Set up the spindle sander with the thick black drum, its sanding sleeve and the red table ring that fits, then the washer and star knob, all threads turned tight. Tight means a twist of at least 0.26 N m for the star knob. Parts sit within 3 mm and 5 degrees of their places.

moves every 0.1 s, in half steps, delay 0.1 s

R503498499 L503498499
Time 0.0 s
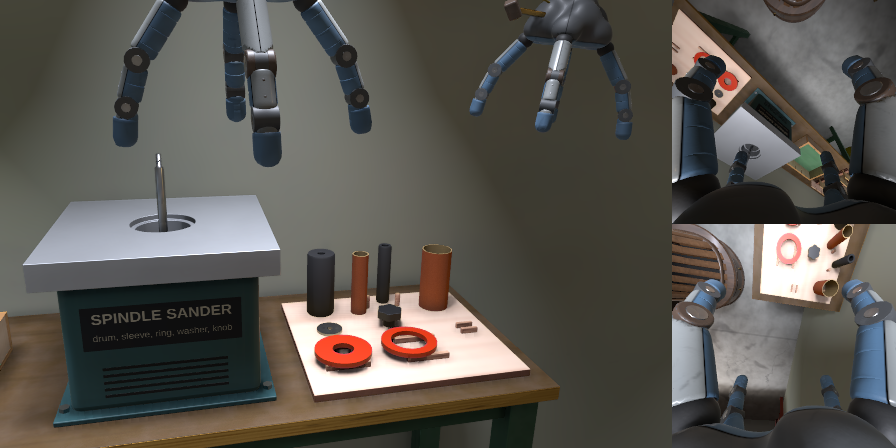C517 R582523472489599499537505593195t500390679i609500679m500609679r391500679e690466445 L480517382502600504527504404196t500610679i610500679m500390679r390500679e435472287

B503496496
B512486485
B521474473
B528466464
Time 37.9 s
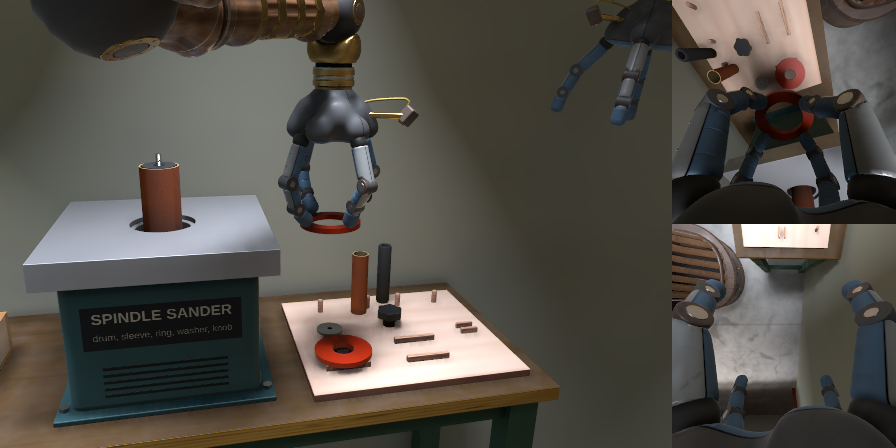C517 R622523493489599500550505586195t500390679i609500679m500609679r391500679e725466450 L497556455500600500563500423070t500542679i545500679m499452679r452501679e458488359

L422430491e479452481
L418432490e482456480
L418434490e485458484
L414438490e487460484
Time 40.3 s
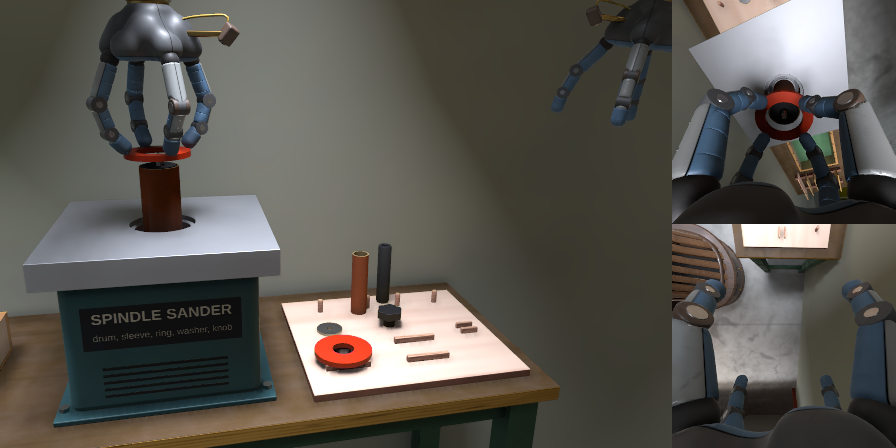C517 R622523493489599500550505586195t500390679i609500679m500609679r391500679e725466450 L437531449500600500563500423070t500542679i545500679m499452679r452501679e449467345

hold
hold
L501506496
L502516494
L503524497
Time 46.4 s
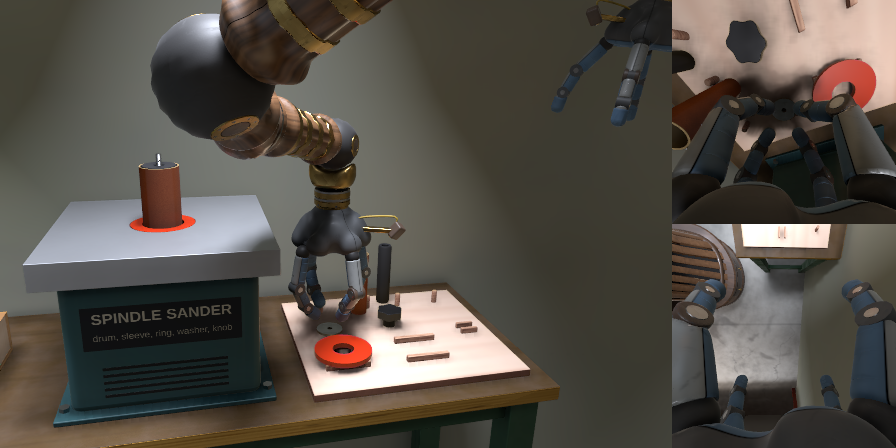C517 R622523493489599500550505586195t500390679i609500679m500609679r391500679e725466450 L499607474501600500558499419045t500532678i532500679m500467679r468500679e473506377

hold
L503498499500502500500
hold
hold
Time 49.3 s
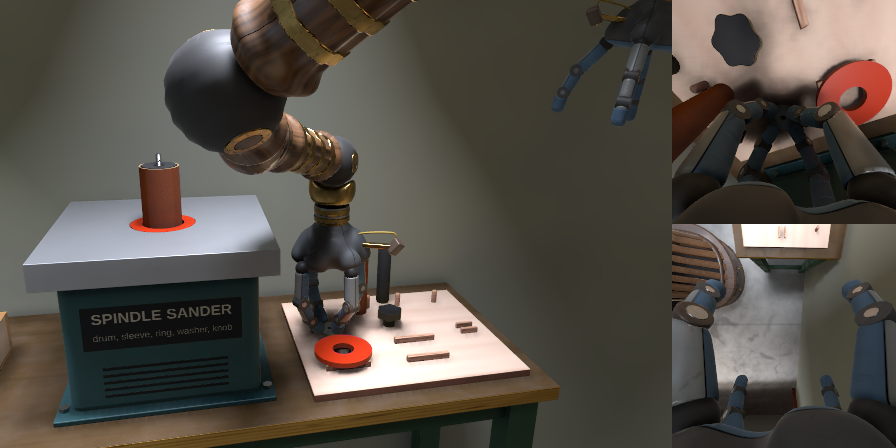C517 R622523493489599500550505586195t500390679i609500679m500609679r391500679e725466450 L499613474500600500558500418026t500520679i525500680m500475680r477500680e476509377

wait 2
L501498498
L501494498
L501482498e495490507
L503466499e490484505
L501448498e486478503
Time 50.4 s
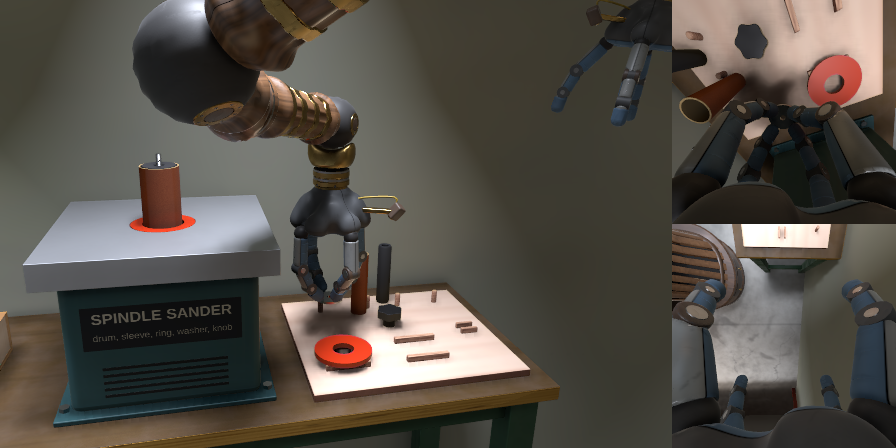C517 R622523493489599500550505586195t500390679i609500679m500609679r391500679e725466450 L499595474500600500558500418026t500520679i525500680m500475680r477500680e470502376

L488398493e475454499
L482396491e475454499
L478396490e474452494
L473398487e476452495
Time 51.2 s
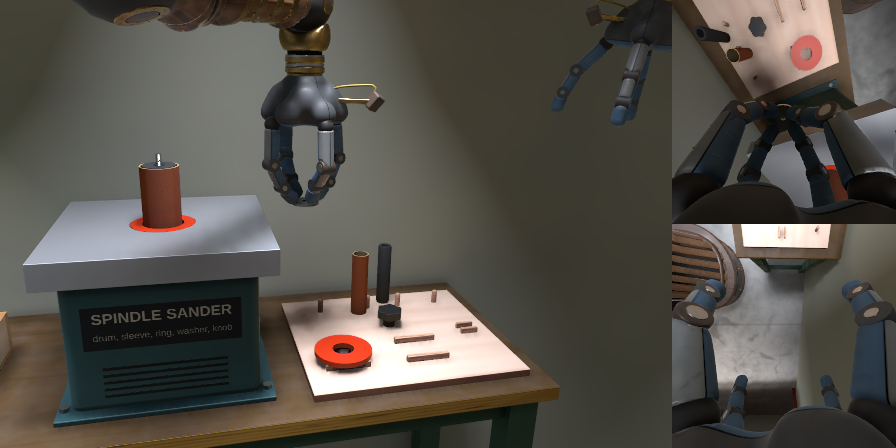C517 R622523493489599500550505586195t500390679i609500679m500609679r391500679e725466450 L486551469500600500558500418026t500520679i525500680m500475680r477500680e457482369

L440420473e480456475
L432430470e482462469
L426440470e484466468
L419452465e486470465
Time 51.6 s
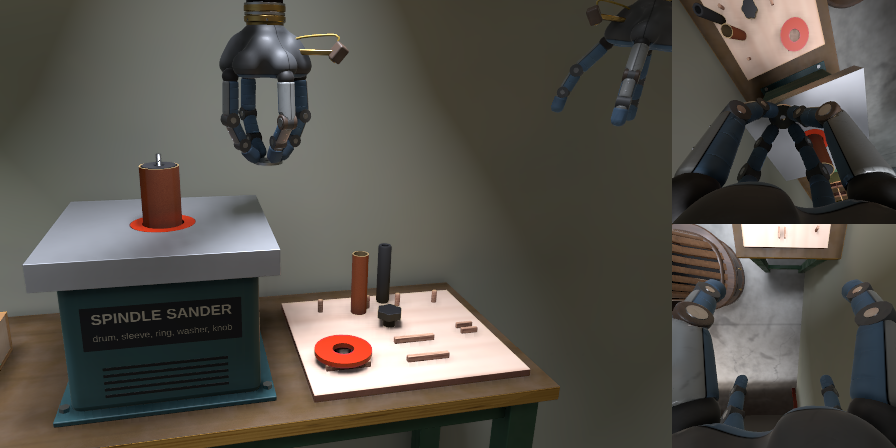C517 R622523493489599500550505586195t500390679i609500679m500609679r391500679e725466450 L472535463500600500558500418026t500520679i525500680m500475680r477500680e452472361

L414460463e488474465
L411472464e491480469
L415482465e494486472
L423494466e496492477
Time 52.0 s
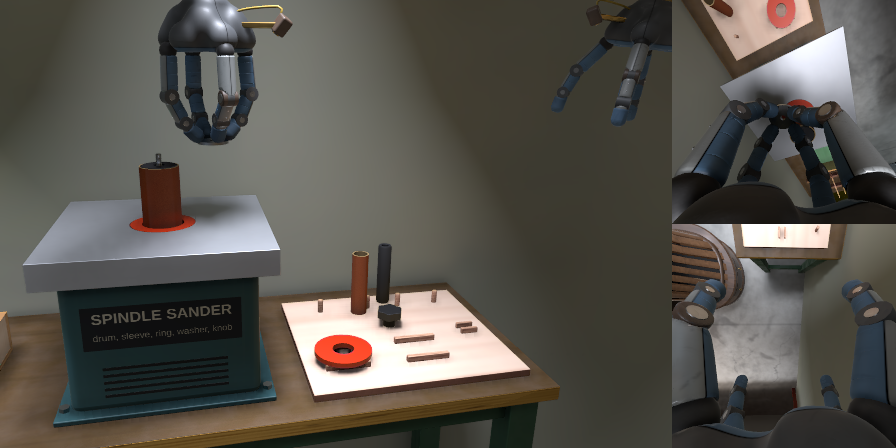C517 R622523493489599500550505586195t500390679i609500679m500609679r391500679e725466450 L452528455501600500558499418026t500520679i525500680m500475680r477500680e450466352

L432502470e497496480
L449504476e499498487
L466504483e500500496
L484502492
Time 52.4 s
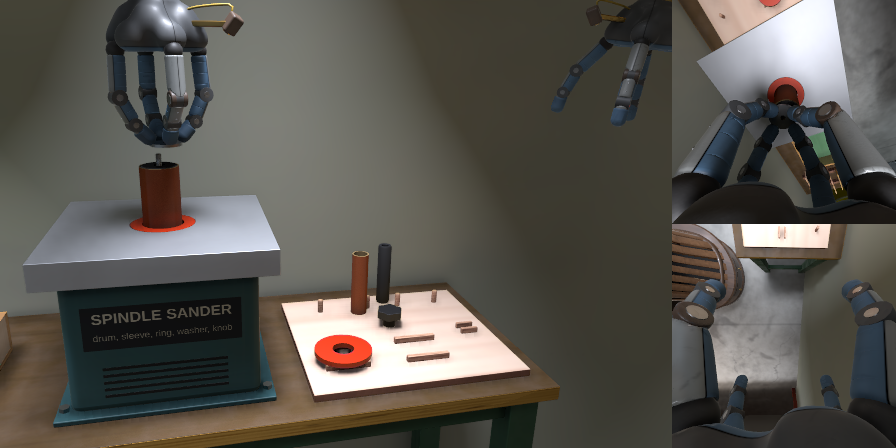C517 R622523493489599500550505586195t500390679i609500679m500609679r391500679e725466450 L438528449501600500558499418026t500520679i525500680m500475680r477500680e449465346

L495502496
hold
L501498496
hold
hold
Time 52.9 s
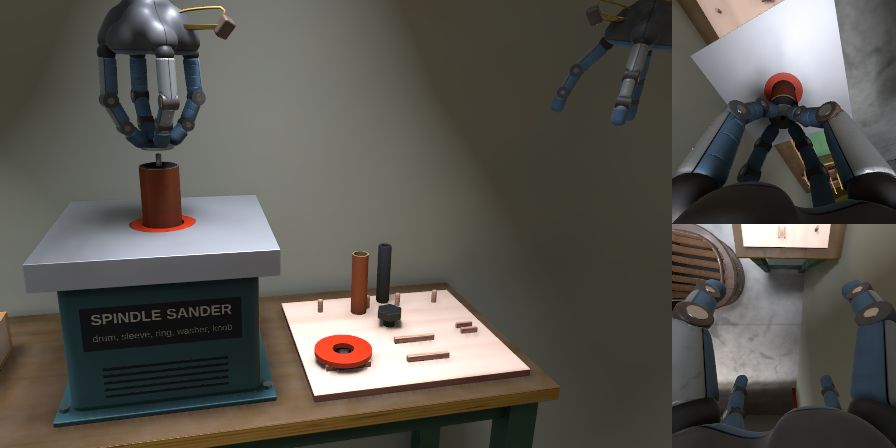C517 R622523493489599500550505586195t500390679i609500679m500609679r391500679e725466450 L436529449500600500558499418026t500520679i525500680m500475680r477500680e449465345

hold
L504502500
L504508500
L503512497
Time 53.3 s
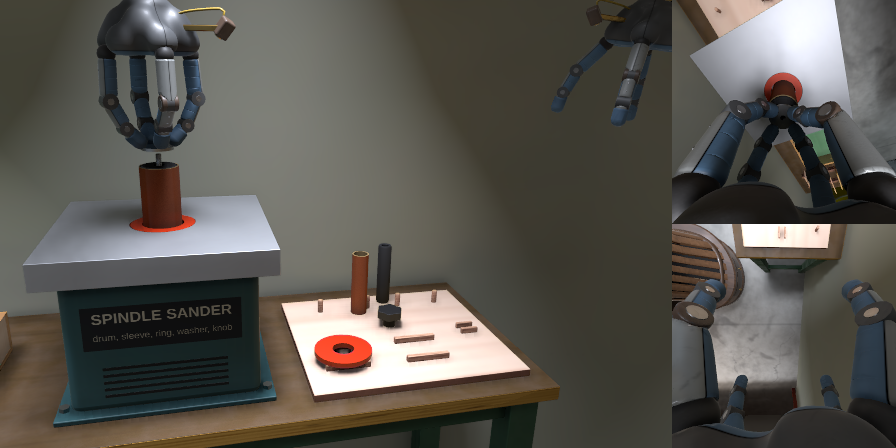C517 R622523493489599500550505586195t500390679i609500679m500609679r391500679e725466450 L436530449500600500558499418026t500520679i525500680m500475680r477500680e449465345

L503510497
hold
hold
hold
L503504499
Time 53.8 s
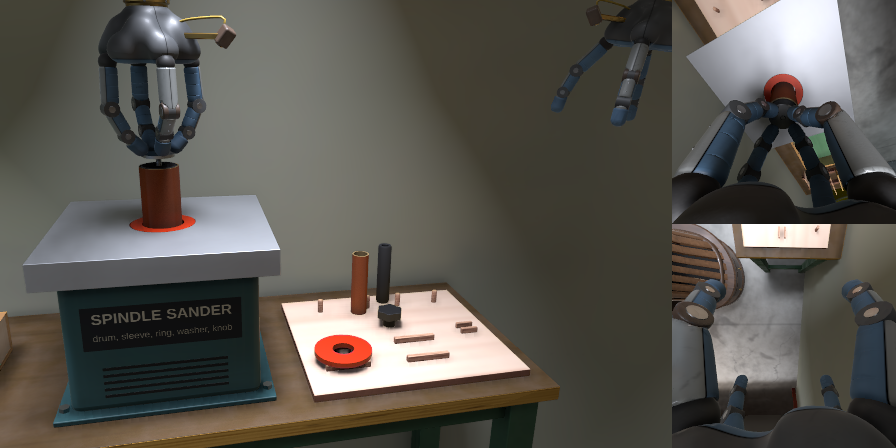C517 R622523493489599500550505586195t500390679i609500679m500609679r391500679e725466450 L436532449500600500558499418026t500520679i525500680m500475680r477500680e449467345

L503510499
L503514497
L503512497
L503506499
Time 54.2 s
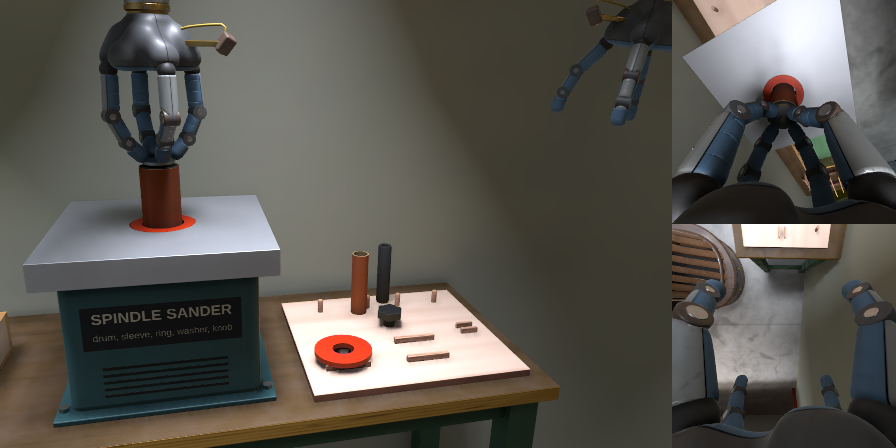C517 R622523493489599500550505586195t500390679i609500679m500609679r391500679e725466450 L437535449500600500558499418026t500520679i525500680m500475680r477500680e449468345

hold
L503500497
hold
Lr516500492
Lt500496497i488500494m500511494r511500494
L503498499t500504499i498500497m500501497r500500497
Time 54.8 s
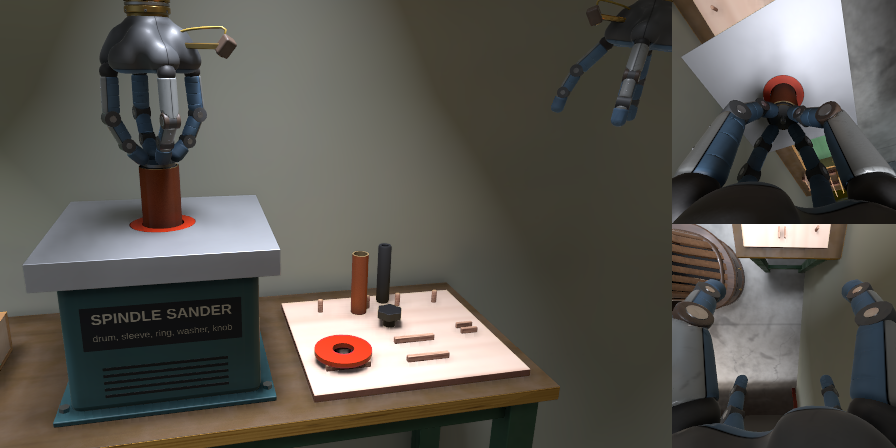C517 R622523493489599500550505586195t500390679i609500679m500609679r391500679e725466450 L437535449500600500558500418026t500520679i525500680m500475680r477500680e449469345

Lt500510499i505499498m500495498r493500498
Lt500510500i506499499m500493499r491499499
L503496497i507499500r492499500
Li503500501r496500501
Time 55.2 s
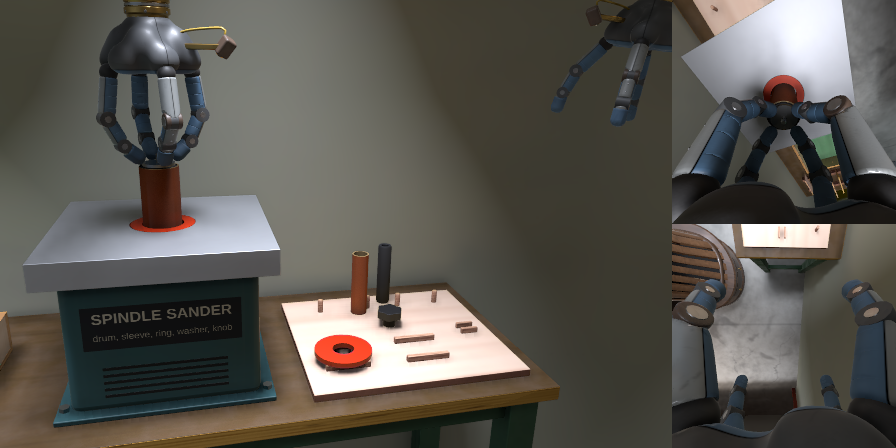C517 R622523493489599500550505586195t500390679i609500679m500609679r391500679e725466450 L436536449500600500558499418039t500530678i529500679m500471678r471500678e449469345

L503492497t500506500i507500500m500493500r493500500
L503490499502498501500t500508500i508500500m500492500r492500500
L506482500500496500500m500493501
L515474501500496500500e498482512
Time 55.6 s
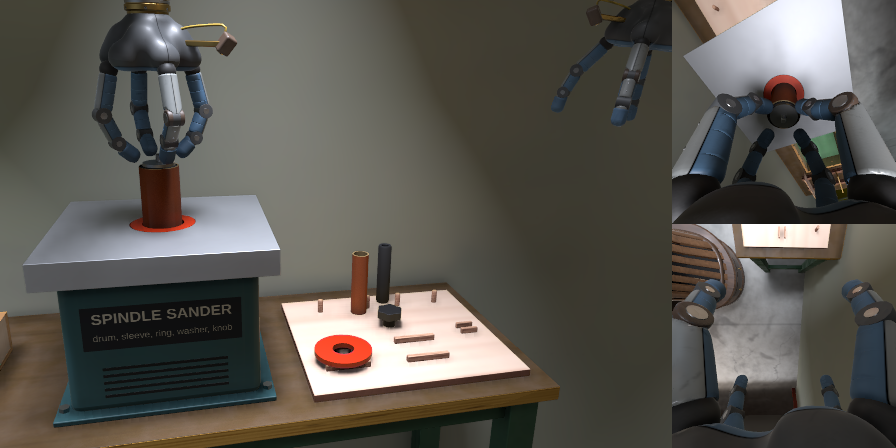C517 R622523493489599500550505586195t500390679i609500679m500609679r391500679e725466450 L437534449500600500559500419054t500537679i536500679m500464678r463500679e449469345

L529470507500492500500i501500500r499500500
L543472512500488500500
L561486519500486500500
L575502522500484500500
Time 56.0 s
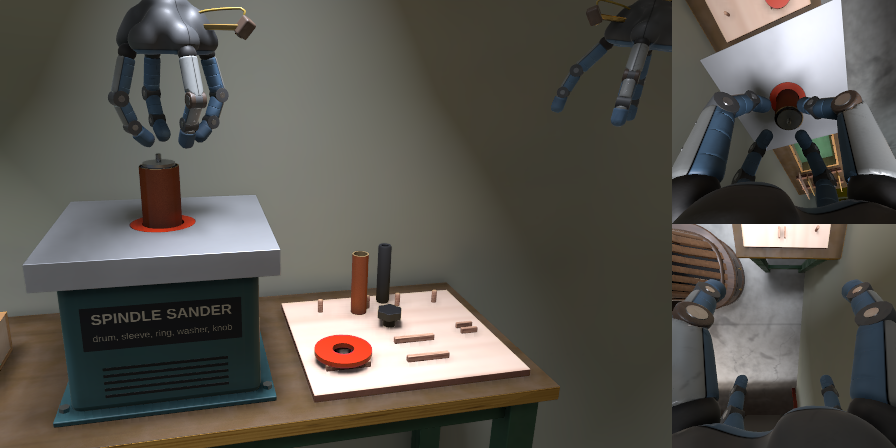C517 R622523493489599500550505586195t500390679i609500679m500609679r391500679e725466450 L444529451500600500564500423058t500539679i539500679m500461679r461500679e449466346

L586520527500484500500e509520538
L590534528500482500500e511524543
L590544528500482500500e515534544
L590550528501482498500e519542546
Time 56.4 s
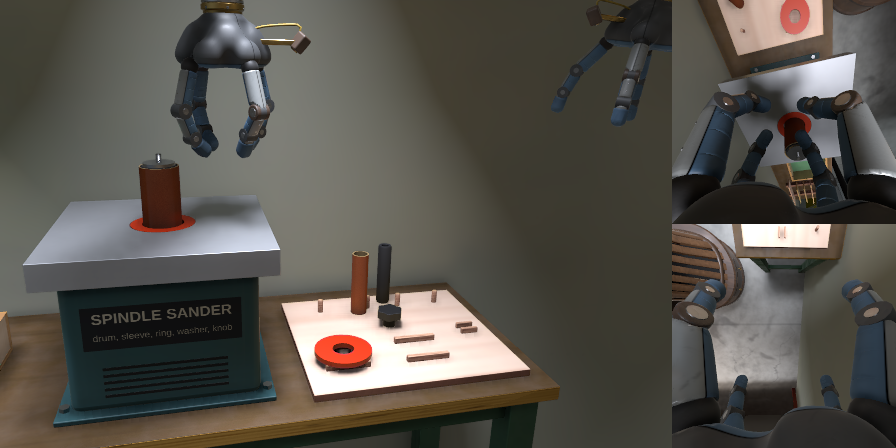C517 R622523493489599500550505586195t500390679i609500679m500609679r391500679e725466450 L462535458500600500574500433058t500539679i539500679m500461679r461500679e451470353

L588556527501482498500e523544547
L586560527500480500500e524544548
L584562526500480500500e527546547
L582562527500482500500e531548548
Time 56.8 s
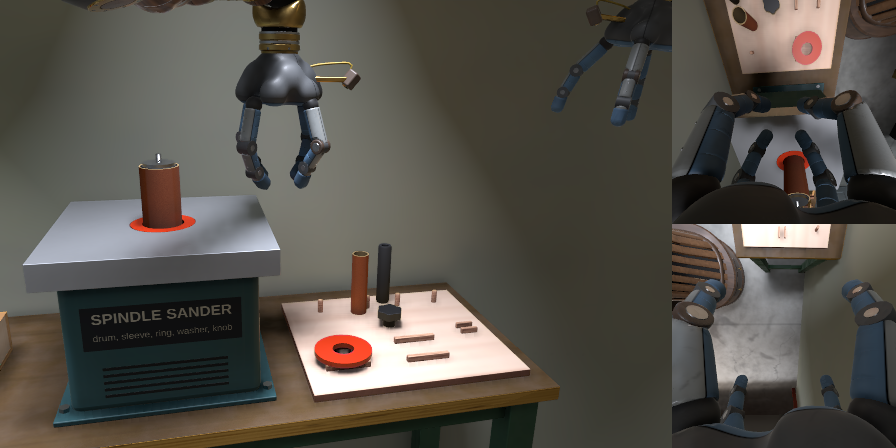C517 R622523493489599500550505586195t500390679i609500679m500609679r391500679e725466450 L483550466500600499584500446058t500539679i539500679m500461679r461500679e456482365

L580564526502482501500e533548547
L579568524503482499500e535548543
L577568523501482498500
L575570522500480500500
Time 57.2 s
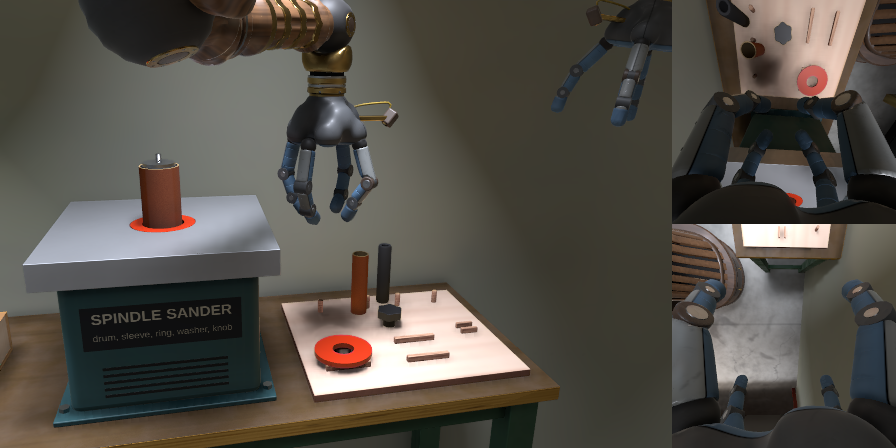C517 R622523493489599500550505586195t500390679i609500679m500609679r391500679e725466450 L498563471500600500590499457058t500539679i539500679m500461679r461500679e462490372

L575572522502480501500
L573574522502482501500e547546539
L568576519502482501500e547542539
L561576519502482501500e547542533
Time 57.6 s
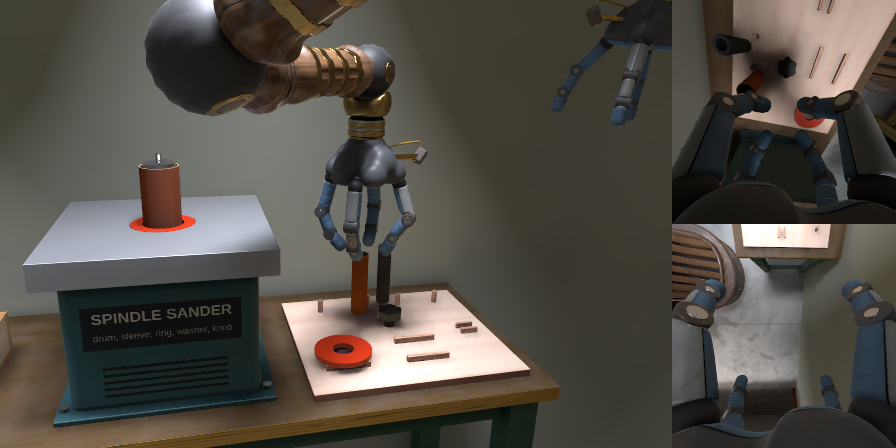C517 R622523493489599500550505586195t500390679i609500679m500609679r391500679e725466450 L514580477500600499596499472058t500539679i539500679m500461679r461500679e471501380

L552572516502484501500e545540528
L543566512502486501500e541536522
L529552507502488501500e533528515
L518536503503492499500e522518509
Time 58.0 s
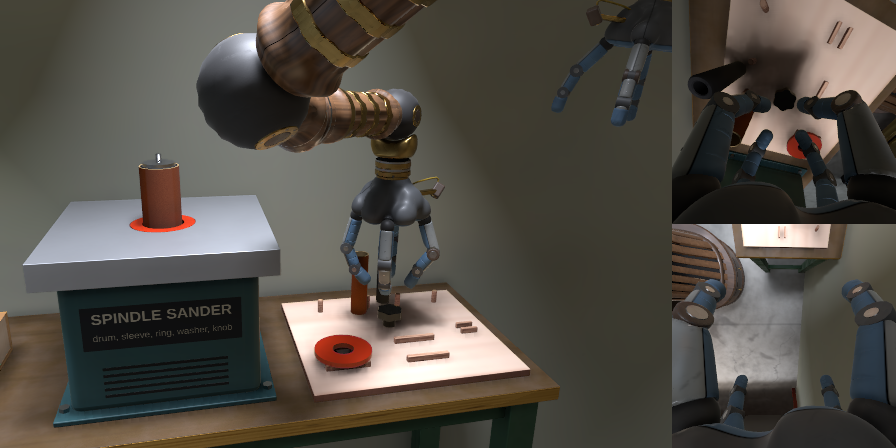C517 R622523493489599500550505586195t500390679i609500679m500609679r391500679e725466451 L525596481500600499599500484058t500539679i539500679m500461679r461500679e481509386

L508520501503496499500e513510505
L503508499
hold
hold
